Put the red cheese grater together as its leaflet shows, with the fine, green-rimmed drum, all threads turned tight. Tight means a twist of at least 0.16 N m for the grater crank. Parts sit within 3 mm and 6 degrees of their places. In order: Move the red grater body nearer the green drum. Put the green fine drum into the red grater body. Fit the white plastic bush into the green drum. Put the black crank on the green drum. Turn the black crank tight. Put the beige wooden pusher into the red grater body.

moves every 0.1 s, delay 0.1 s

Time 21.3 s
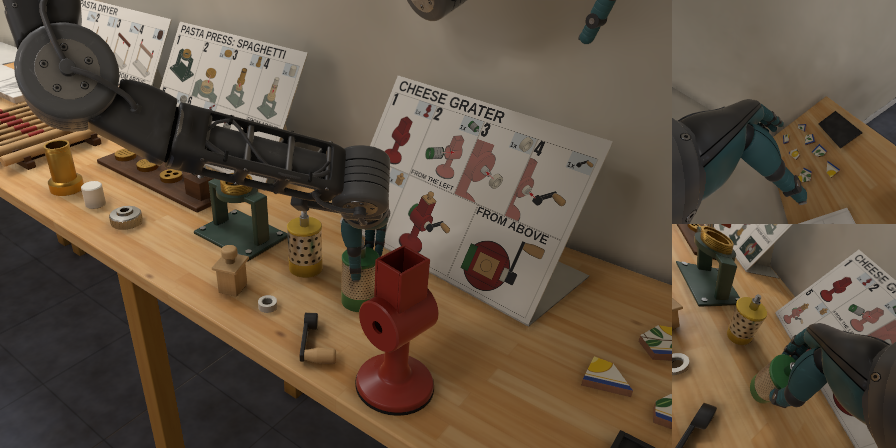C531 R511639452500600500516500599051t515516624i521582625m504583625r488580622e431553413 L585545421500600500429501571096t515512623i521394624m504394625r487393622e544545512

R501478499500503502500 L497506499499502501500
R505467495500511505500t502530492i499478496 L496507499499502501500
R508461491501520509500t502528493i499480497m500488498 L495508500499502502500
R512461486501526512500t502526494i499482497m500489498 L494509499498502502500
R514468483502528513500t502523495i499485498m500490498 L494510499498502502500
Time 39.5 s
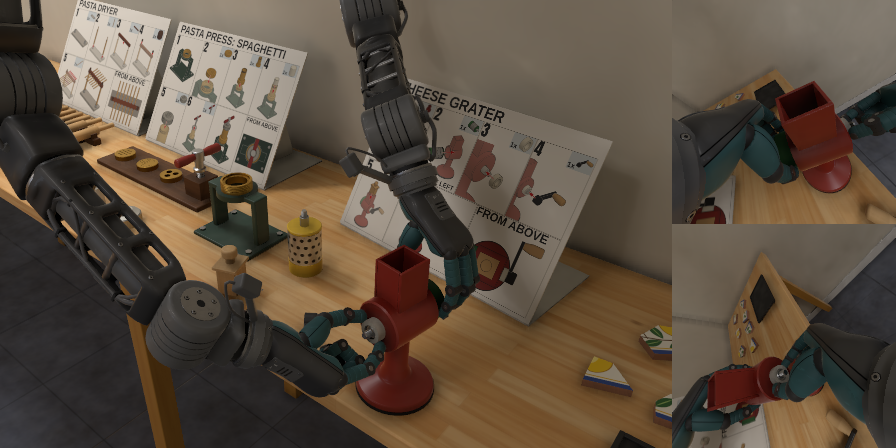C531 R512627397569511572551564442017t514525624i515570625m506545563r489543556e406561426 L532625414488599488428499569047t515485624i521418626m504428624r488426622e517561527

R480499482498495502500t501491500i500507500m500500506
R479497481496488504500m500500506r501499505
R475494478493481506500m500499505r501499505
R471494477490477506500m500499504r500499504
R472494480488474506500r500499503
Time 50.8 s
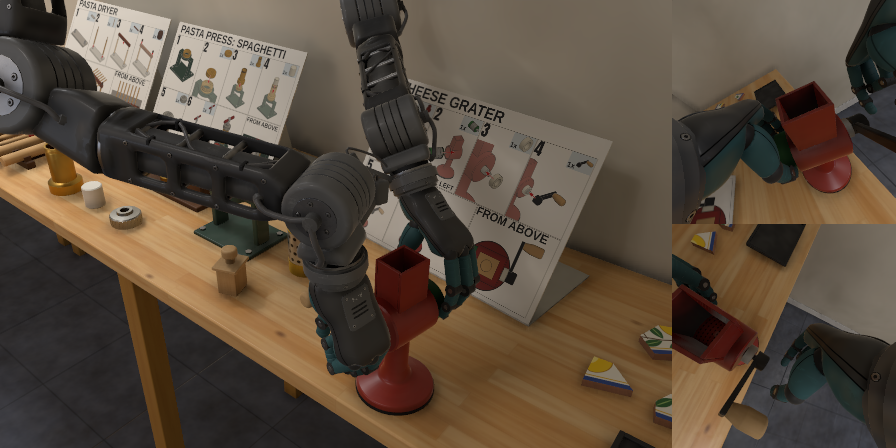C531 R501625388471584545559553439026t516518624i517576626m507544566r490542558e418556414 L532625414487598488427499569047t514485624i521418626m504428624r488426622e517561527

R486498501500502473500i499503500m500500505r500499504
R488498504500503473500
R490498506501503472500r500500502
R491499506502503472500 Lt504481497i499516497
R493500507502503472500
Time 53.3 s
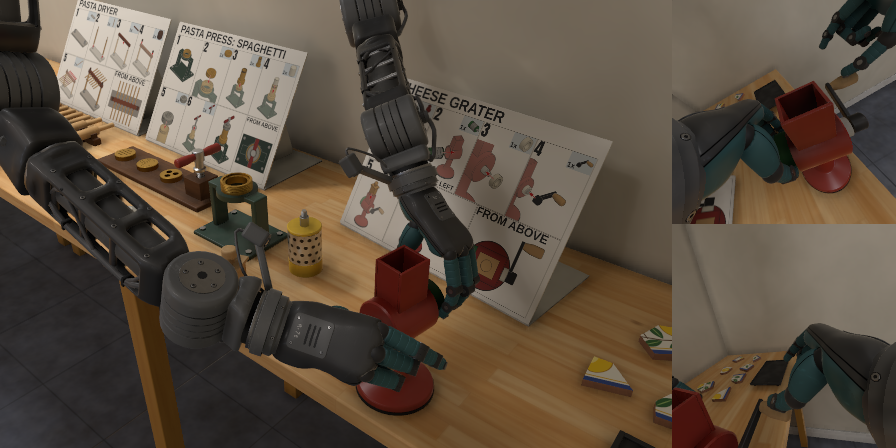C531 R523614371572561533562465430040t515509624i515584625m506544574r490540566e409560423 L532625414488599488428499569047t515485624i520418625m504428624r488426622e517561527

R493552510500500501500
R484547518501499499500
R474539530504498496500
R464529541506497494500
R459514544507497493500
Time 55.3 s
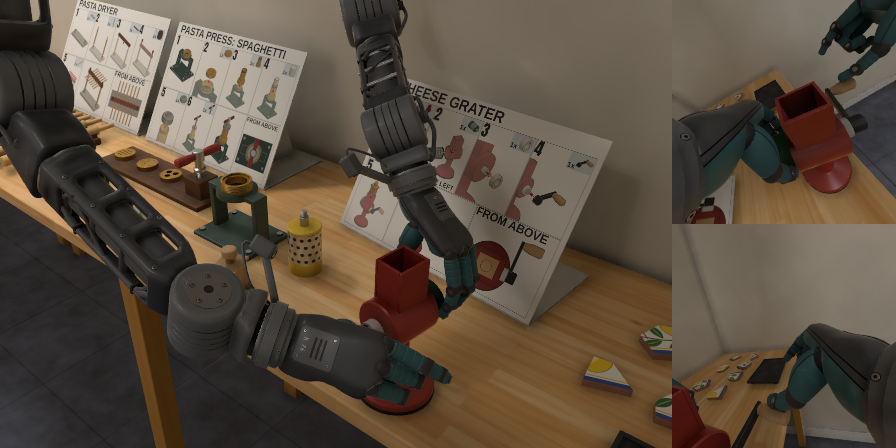C531 R524618370571562533562466430039t516509624i515584625m506544574r490540566e413560423 L532625414488599488427499569047t515485624i521418625m504428624r488426622e517561527

R487551516501500499500e532495501
R477546527503498497500e523495498
R465534538505497495500e500502508
R459517546507496492500e474512525
R457499546507496492500e452517539
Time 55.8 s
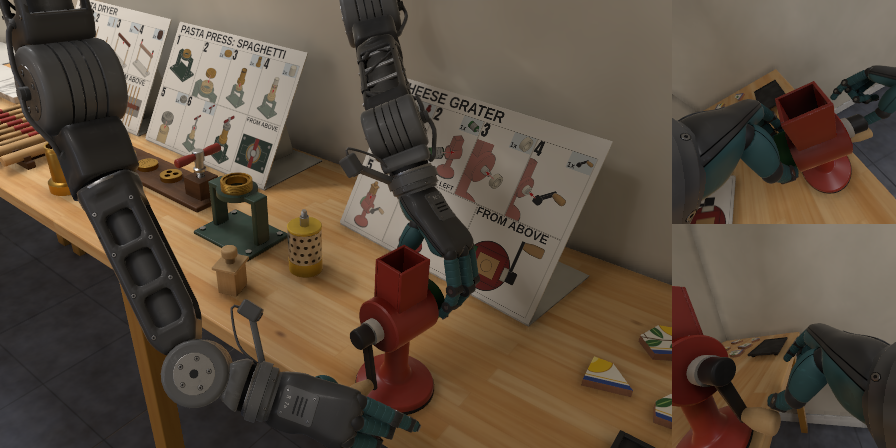C531 R516641379573558536562465430039t515510624i515584625m506544574r490540566e427558423 L532625414488599488427499569047t514485624i521418625m504428624r488426622e517561527

R463482539507496493500e444514543
R473470530506497493500e449506537
R483471521504498495500
R491477512503499497500
R497487504
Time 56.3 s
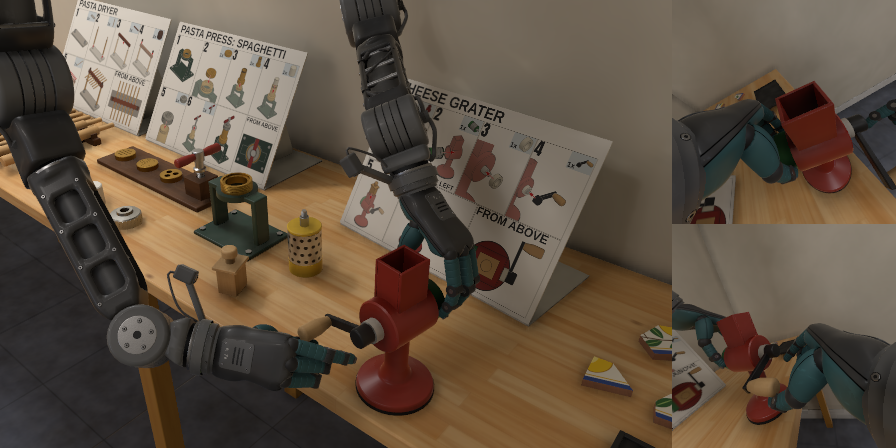C531 R499633398576546545562466430040t514509624i515584625m506544574r490540566e403563441 L532625414487599488427499569047t514485624i521418625m504428624r488426622e517561527

R499496501501499499500t501500501
hold
Rt501500500
R500495500
R498484501500500499500
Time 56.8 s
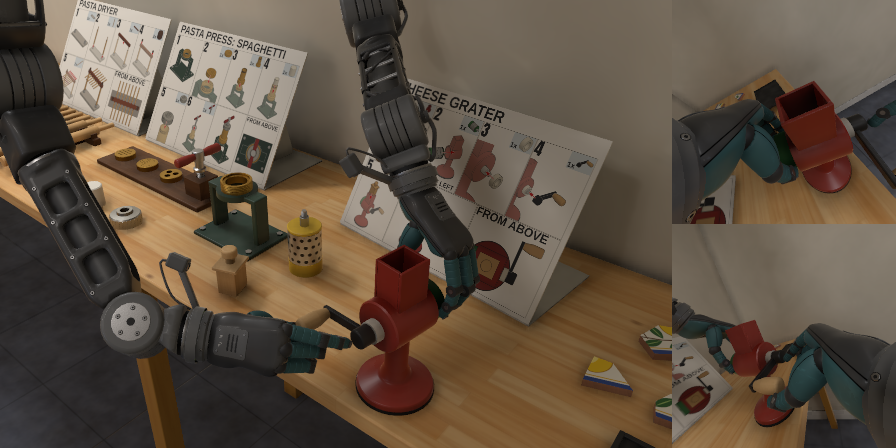C531 R498630399577544547563466430040t515509625i515584625m506544574r490540566e400563443 L532625414487599488427499569047t514485624i521418625m504428624r488426622e517561527

R498471500e476497505
R503455495t501501500e468494499
R513447485499501501500e472493487
R526449472497502503500t500502500
R536462460495503506500t500502500
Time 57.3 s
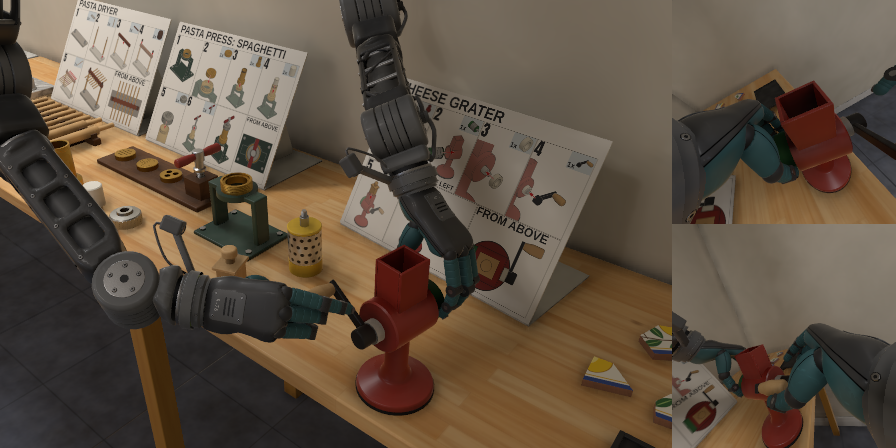C531 R500613397577544546562466430041t515508624i515584625m506544574r490540566e388561442 L532625414487598488427499569047t515485624i521418625m504428624r488426622e517561527

R543482452493504508500
R543505452492505509500t500502500
R539529457492505508500
R529545467493504507500t499500500e558500486
R516554483496503505500t500499500e553499494
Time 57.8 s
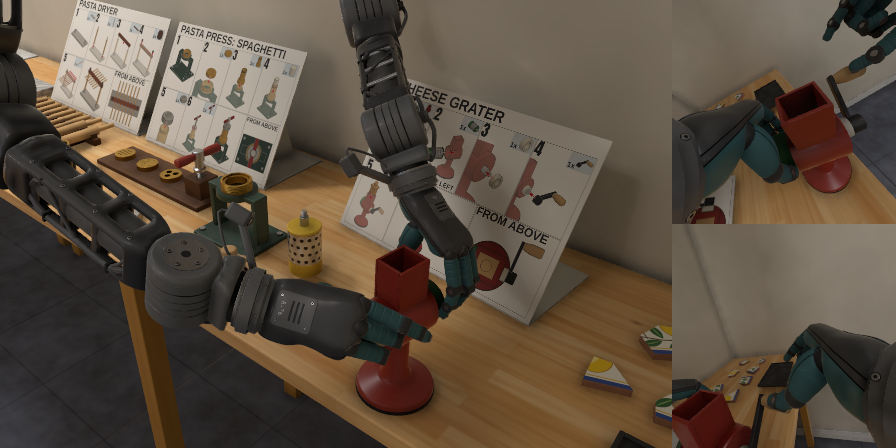C531 R520609374573559535562465430039t515510624i515584625m506544574r490540566e402560424 L532625414488599488427499569047t515485624i521418625m504428624r488426622e517561527

R504557495498502503500
R492555510500500501500
R483549520502499498500
R472540530503498496500
R464527541505497494500
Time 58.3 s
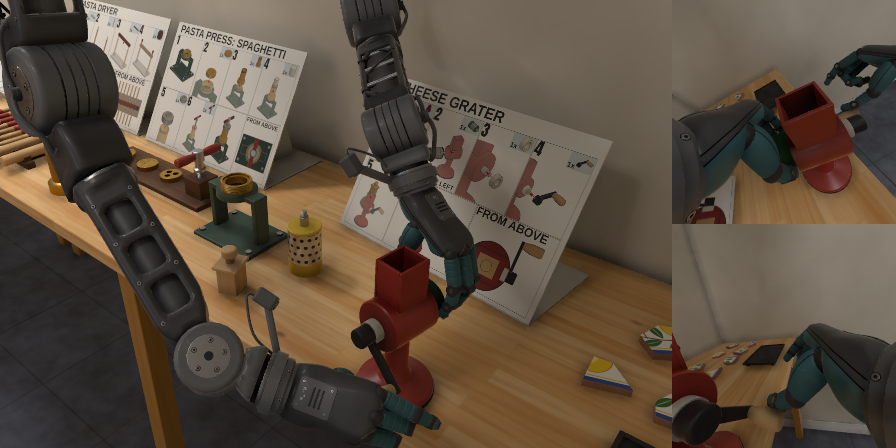C531 R521636373572561533562465430039t516510624i515584625m506544574r490540566e426558422 L532625414488599488427499569047t514485624i521418625m504428624r488426622e517561527

R460512546507496493500t499500500
R462494541507496493500e451515536
R468479534506497493500e447510536 Lt504481497
R475464528506497494500e445504534
R482451521505497495500e447499530
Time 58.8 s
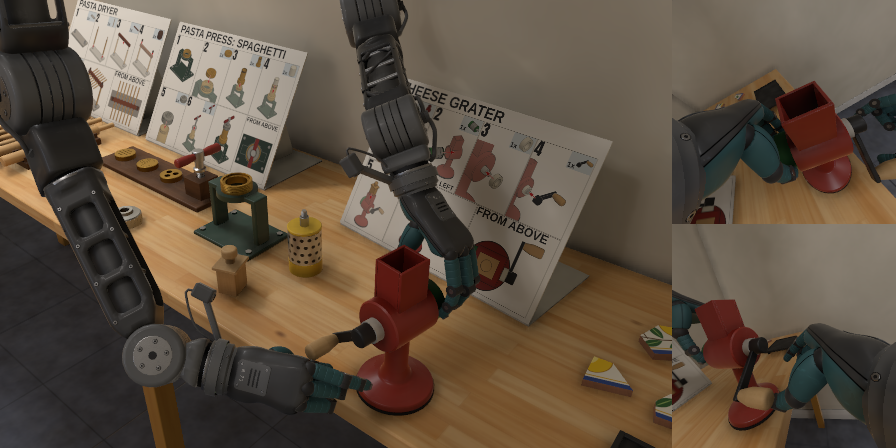C531 R503639393576549543562465430039t514510624i515584625m506544574r490540566e409563436 L532625414487599488427499569047t514485624i521418625m504428624r488426622e517561527

R494440509503498496500t501499500e452495518
R506437494501500499500e461492501
R521441478498501502500e477493481
R533453464495502504500e495494463
R540473455493503506500
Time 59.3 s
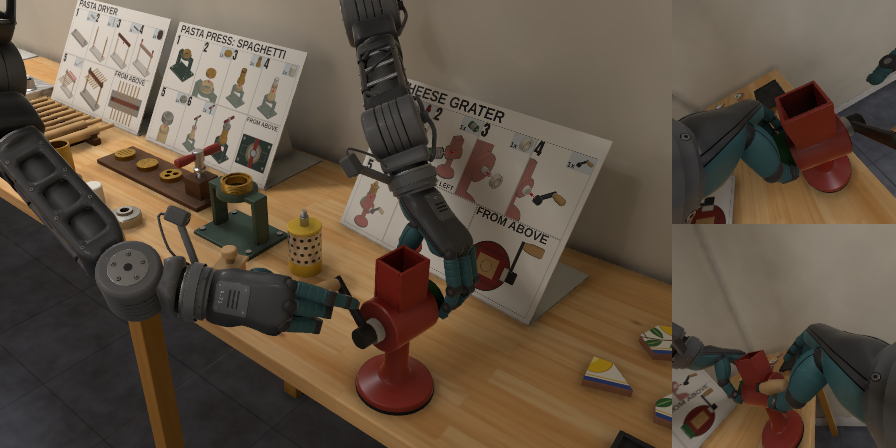C531 R502611396576546546562466430040t515508624i515584625m506544574r490540566e388561441 L532625414487598488427499569047t516485624i521418625m504428624r488426622e517561527

R544495451493505508500t501501500
R541519454493505509500
R534540461493504508500t500501500
R521553475494503506500
R508556492
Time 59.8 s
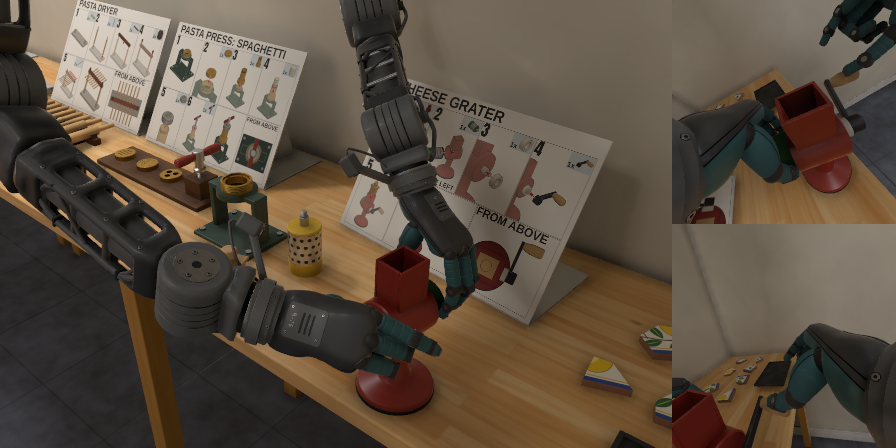C531 R522612372572560534562466430040t516509624i515584625m506544574r490540566e406560423 L532625414488599488427499569047t515485624i521418625m504428624r488426622e517561527

R497556505
R485552518501500499500
R476547529503499497500
R465534539505497495500
R462516542506496493500
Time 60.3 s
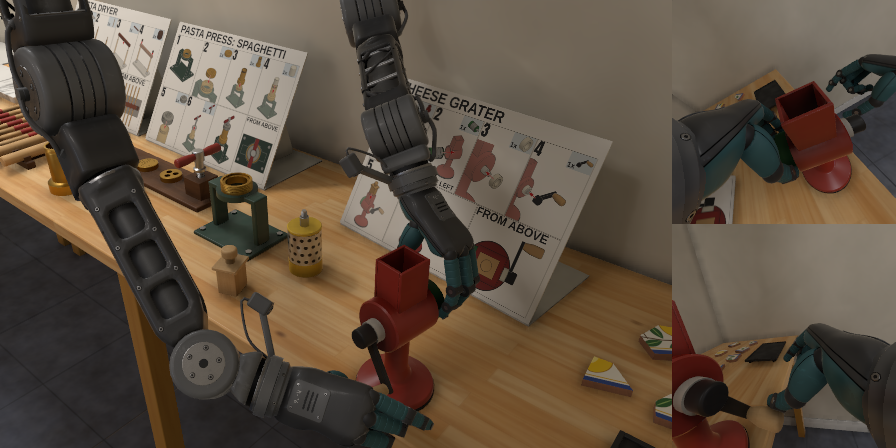C531 R519639376572560534562465430040t515509624i515584625m506544574r490540566e427558423 L532625414488599488428499569047t515485624i521418625m504428624r488426622e517561527

R462500541507496493500e456515533
R469485535506497493500e450512536
R478476525505497494500e456507531
R485475517504498496500e467502523
R491476510503498497500e474500516
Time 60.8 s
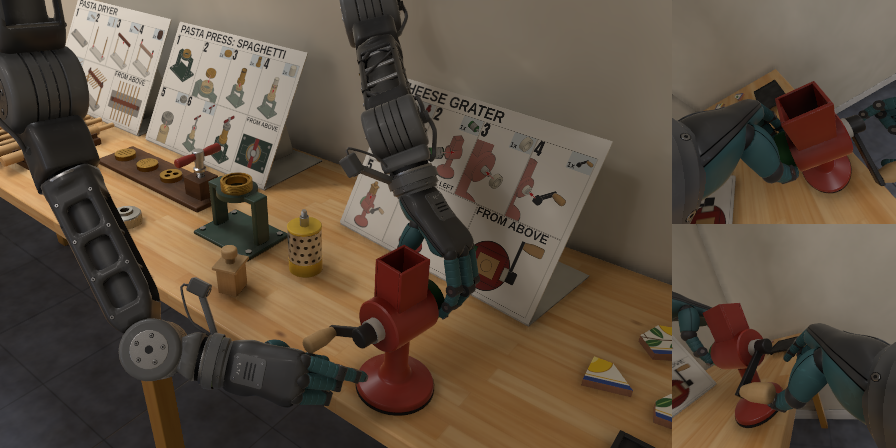C531 R503637395576548543562465430039t515510624i515584625m506544574r490540566e409564438 L532625414487599488428499569047t515485624i521418625m504428624r488426622e517561527

R493477508502499497500e478499512
R496477506502499497500
R498476504
R500477500501499499500e482497502
R501479499e481496496
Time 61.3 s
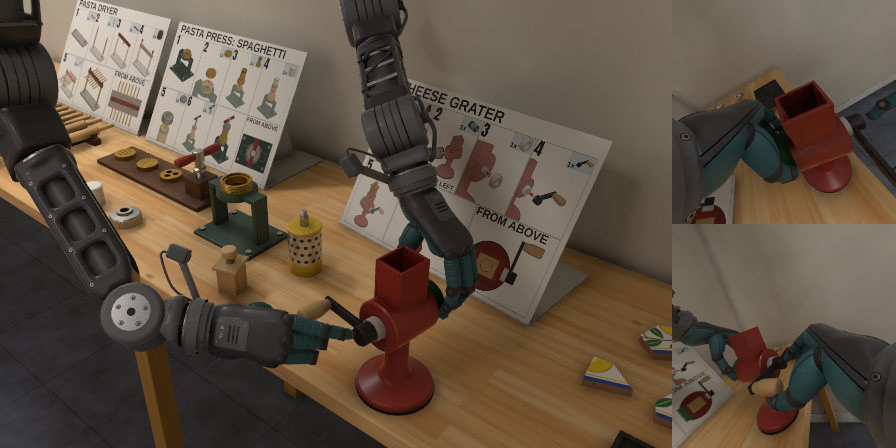C531 R499625399577543547562465430040t513509624i515584625m506544574r490540566e397563444 L532625414487599488428499569047t515485624i521418625m504428624r488426622e517561527

R501486498e486497494
Rt504502501
hold
R500498499t505503500
Rt505505500
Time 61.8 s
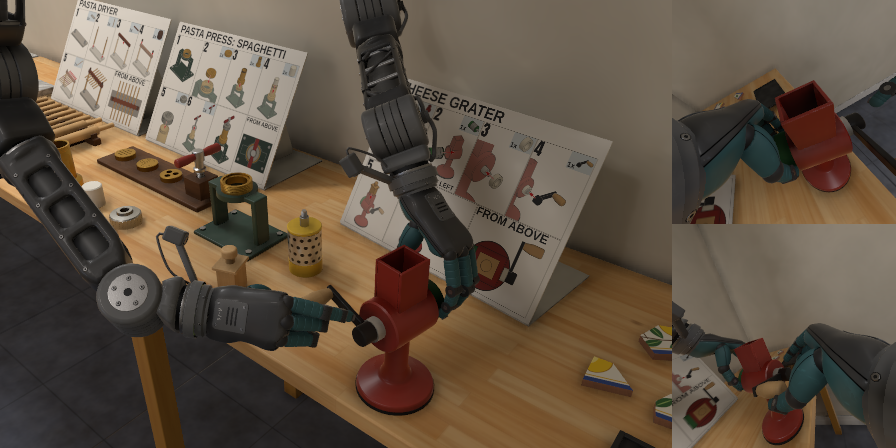C531 R499620399577543547562465430043t513506625i515584625m506544574r490540566e392562443 L532625414487599489428498569047t515485624i521417625m504428624r488426622e517561527

hold
R500500499t504501500i500497500 Lt502484498i499514499
R494501494t502505500i500495500m500500499 L501499499t501493500i500506500
R486503487t502514500i501487499m501500497r500501498 L502498500t500501500i500499500m500499500r500499500
R478505481t502524498i502480497r500500497 L505495503t500502500i500497500m500497500r500497500
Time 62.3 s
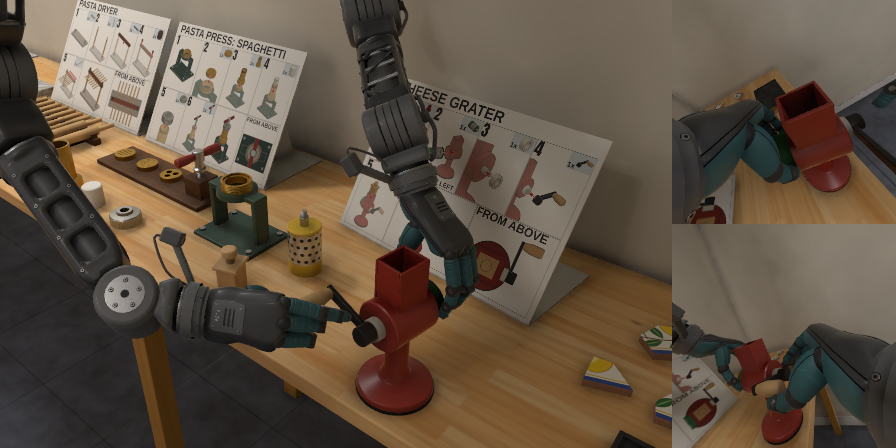C531 R498620398577542547562465430039t515507624i515580625m506544574r490540566e391562443 L532625414487599489428498569048t516486625i521417625m504428624r488426622e517561527

R475506480500498502500t501525497i502479496m500500497r500500497 L510491507t499504500i500495500m500495500r500495500
R472507488498494504500t499496500i499509501m500500502r500500502 L515486506t499513500i500487500m500483501r500485500
R469507499497490507500 L519483501i500492500r500485500
R469505517495486510500e468487486 L527477494t500507500i500498500m500488501
R472504533493481512500 L536472491m500496500
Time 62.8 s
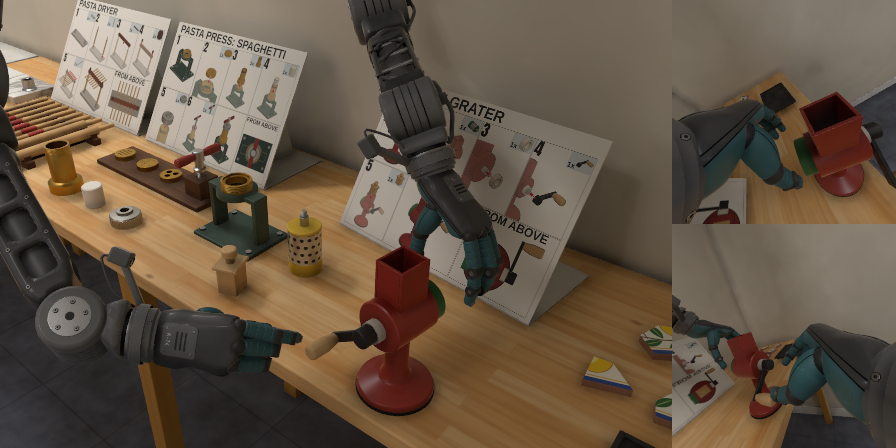C531 R484623393569549553571468437028t515517624i515577625m506544574r490540566e386560436 L539619416488599488427499569075t515498625i521406626m504411625r488411622e520561530

R476503544490478513500 L542466488t500499500
R481502547489477513500 L543466487
R484501549488477513500 L543467486
R486501549488477512500 L541468486
R487501550487477511500e483483480 L534473488
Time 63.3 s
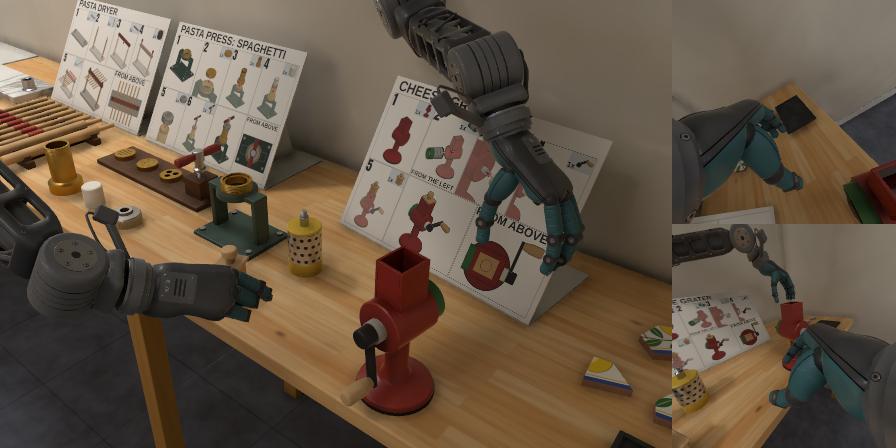C531 R471625416533572561594479475032t515514624i515579625m506544574r490541566e369551430 L560602409487598488427499569074t515498625i521408626m504409625r488409622e532555524

R488502552486477509500e488485480 L525481491
R489502554485478508500e492489485 L513490495
R489503555486479507500
R490505554487481506500
R491507551487482504500 L500500500
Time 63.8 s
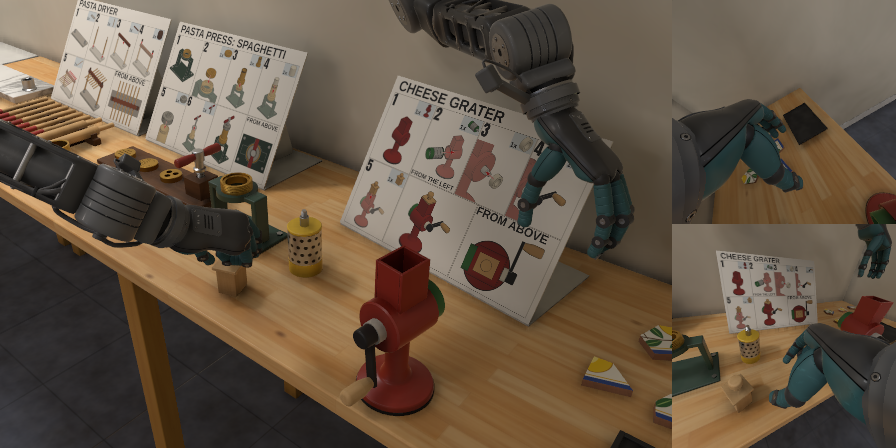C531 R463628443499589546598493517032t515514624i515579625m506544574r490541566e363544422 L569595406487598488427499569074t515498625i521408626m504409625r488409622e537551519

R493508541489486502500
R495509529492489502500
R497507515496494501500
hold
hold
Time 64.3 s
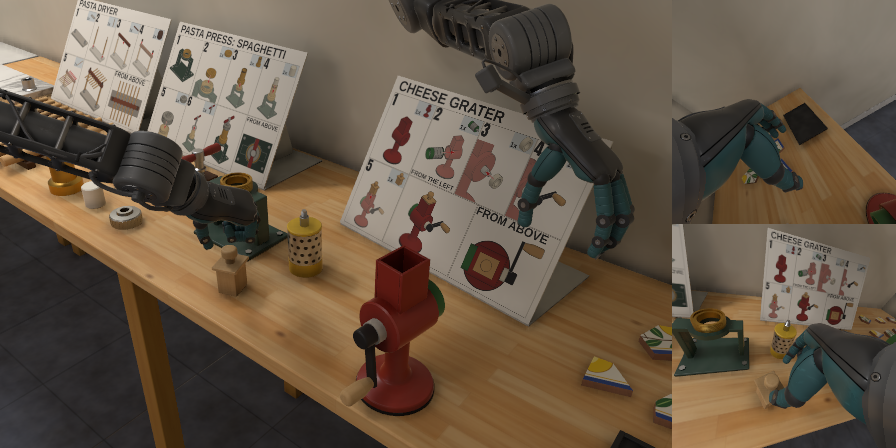C531 R460632458488594532593500536032t515514624i515579625m506544574r490541566e364547426 L569595406488599488427499569074t515498625i521408626m504409625r488409622e537551519

hold
R500500500
hold
Rt500505500i500496500
R499506502500499500500t500507500i500495500
R498513505i500495500
R499516506t500502500i500498500
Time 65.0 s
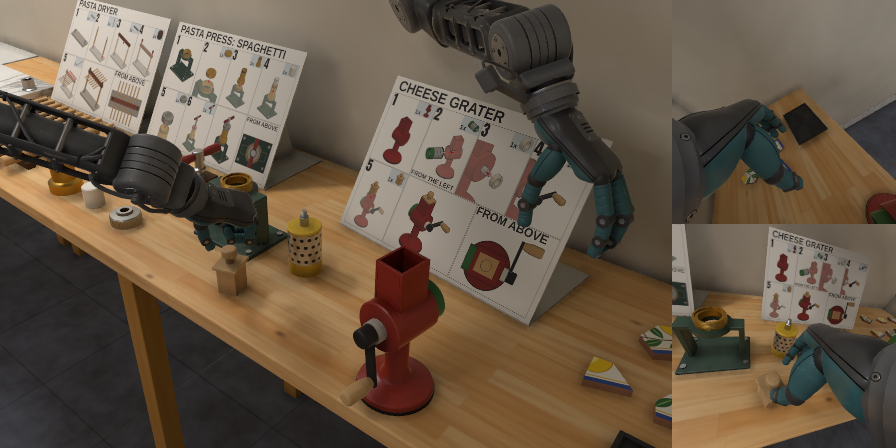C531 R460633458488594532593500537025t515519624i515576625m506544574r490541566e365547426 L569595406488599488427499569074t515498625i521408626m504409625r488409622e537551519

R498516505t501509499i501491499m500500499r500500498
R499511503t500502500i500496500m499500500r500500499
Rt501510498i501489498m500500498r500500498
Rt500496500i500503500m500500501r500500501
hold
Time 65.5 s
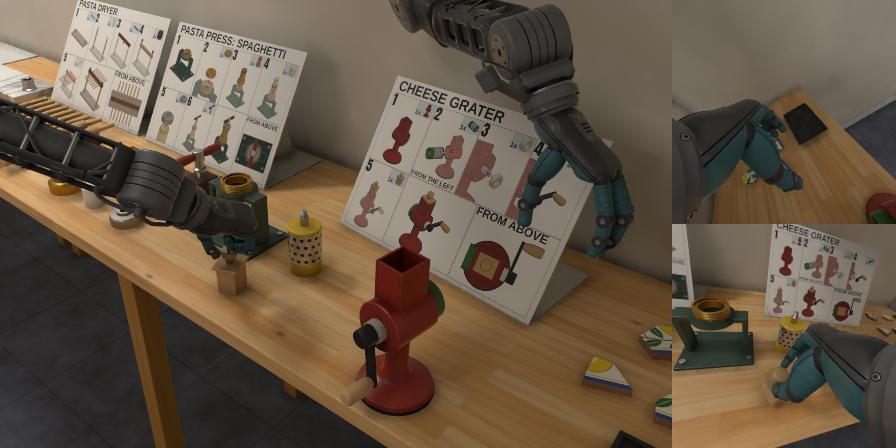C531 R459639460488594532593500536012t515527623i516566624m506544573r490541565e366549428 L569595406488599488427499569074t515498625i521408626m504409625r488409622e537551519

Rt499499501i499500501
hold
R499501500t500508499i500493499m500500499r500500499
R499502501t500505500i500495500m499500500r500499500
Rt500504500i500496500m500500501
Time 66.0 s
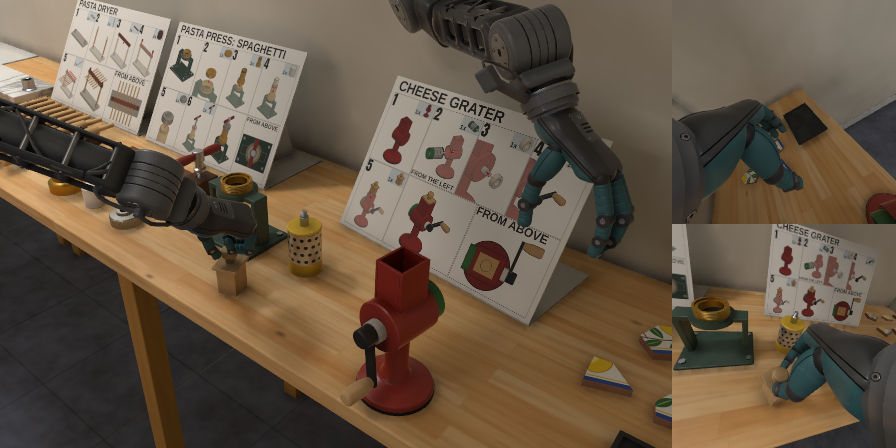C531 R459639460488594532593500536012t515528624i515566625m506544574r490541566e366549428 L569595406488599488427499569074t515498625i521408626m504409625r488409622e537551519

Rt500501500i500499500m500500501
R500499500t501507498i501492498m500500498r500501498
R500492500t502513496i502486495m500500497r500500497
R500483500t501515496i502485495m500500497r500500497
R505476496500502500500t501516495i502484495m500500497r500500497
R511473491500503500500m500500497r500500497
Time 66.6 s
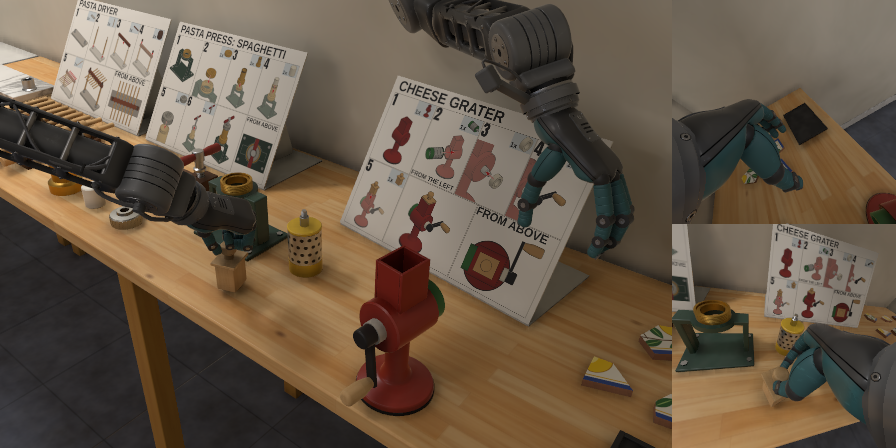C531 R459636460488594532593500537009t515529624i515564625m506544572r490540563e365548428 L569595406488599488427499569074t515498625i521408626m504409625r488409622e537551519

R519469484500505500500m500500497r500500497e500499498
R525464477500506500500m500500497r500501497e504501496
R529462474500507500500e508503494
R531462472500507500500m500500497r500501497e512505492
R532463472500507500500
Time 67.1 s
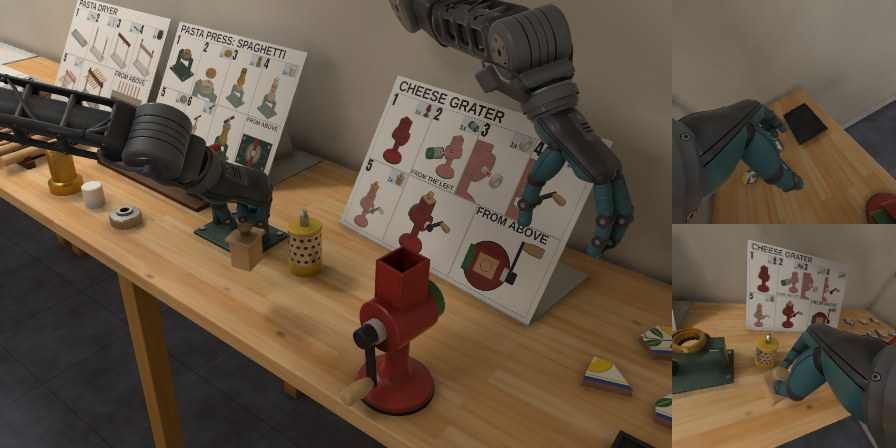C531 R469619452491594533596500528009t515530624i515564625m506544567r490541559e366547426 L569595406488599488427499569074t515498625i521408626m504409625r488409622e537551519

R532464472500508500500m500500497r500501498
R532465472500508500500
R533466472500508500500
R533466471500509500500m500501499r500501499
R534467470500509500500
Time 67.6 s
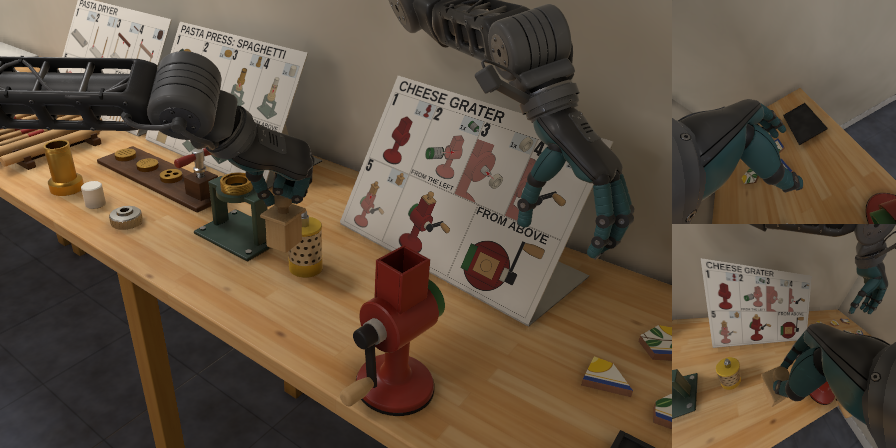C531 R486601437495594533599500515009t515530624i515564625m506544564r490542556e375551421 L569595406488599488427499569074t515498625i521408626m504409625r488409622e537551519

R534468470500509500500
R535469469500509500500
R535470469500510500500e536506491
R535472468500509500500e537505491
R536475469500509500500
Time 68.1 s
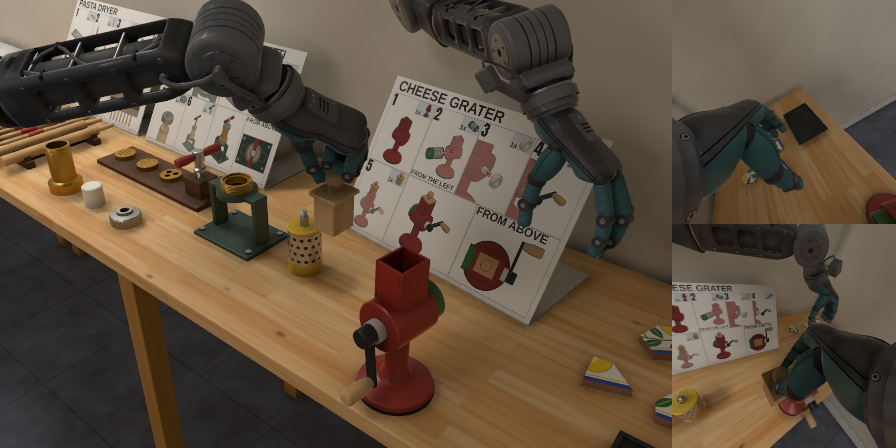C531 R504585422501594534600500498009t515530624i515564625m506545563r490543555e391555415 L569595406488599488427499569074t515498625i521408626m504409625r488409622e537551519

R537480468499508500500
R532490472499507499500
R525502478500506499500
R514513487500505500500
R506518494
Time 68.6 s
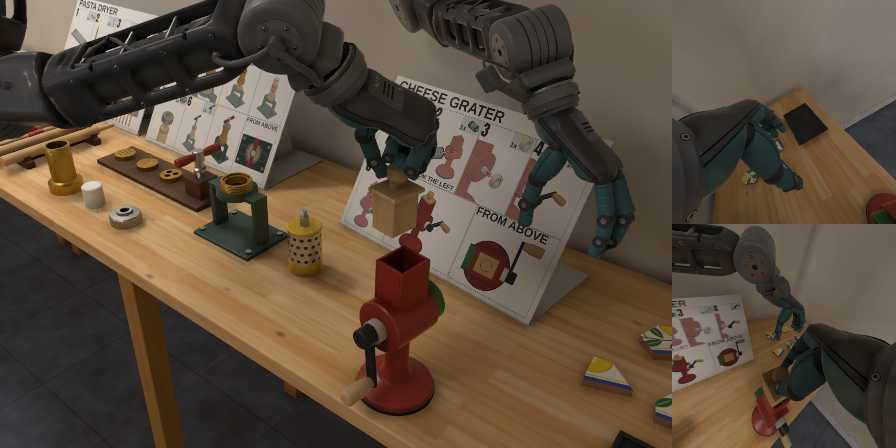C531 R521577407505594534599500485009t515530624i515564625m506545563r490543555e409555411 L569595406488599488427499569074t515498625i521408626m504409625r488409622e537551519

R501514499
hold
hold
hold
hold
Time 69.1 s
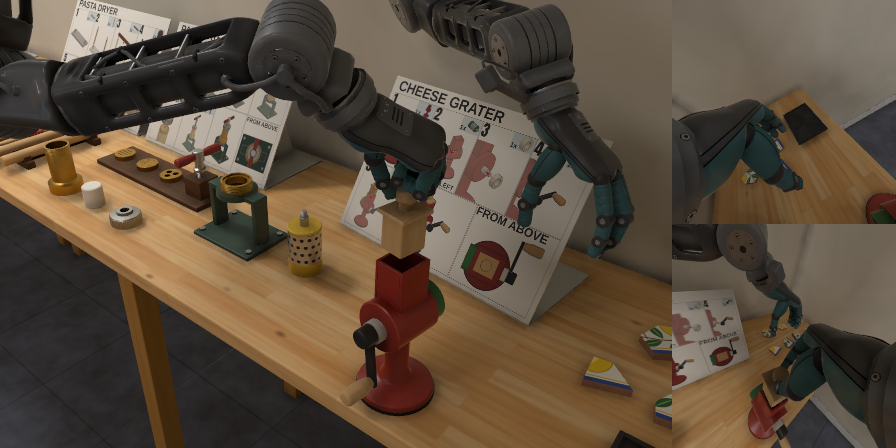C531 R522582406506594533598500483009t515530624i515564625m506545563r490543555e409555412 L569595406488599488427499569074t515498625i521408626m504409625r488409622e537551519

R500505499501499498500
R501510498501497497500
R500513498501497498500
R500511499
R500513500
R500516500
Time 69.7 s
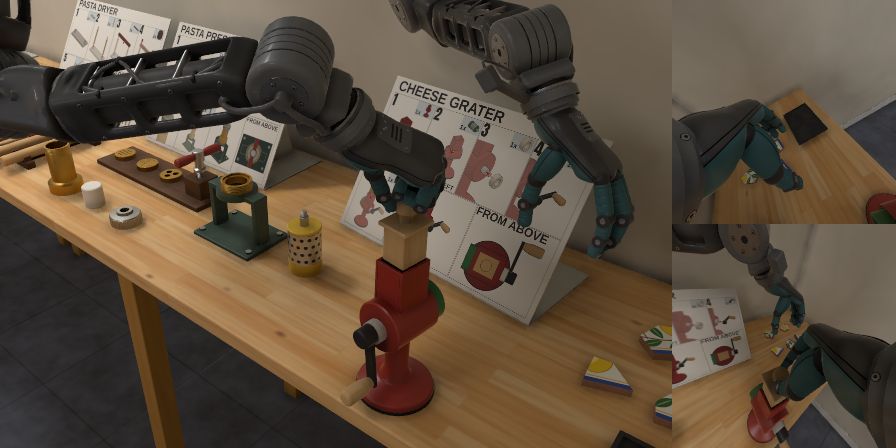C531 R523587405507594535599497486009t515530624i515564625m506545563r490543555e408556412 L569595406488599488427499569074t515498625i521408626m504409625r488409622e537551519

R500520500
R500522500
R500520501
R500515501
R500508500
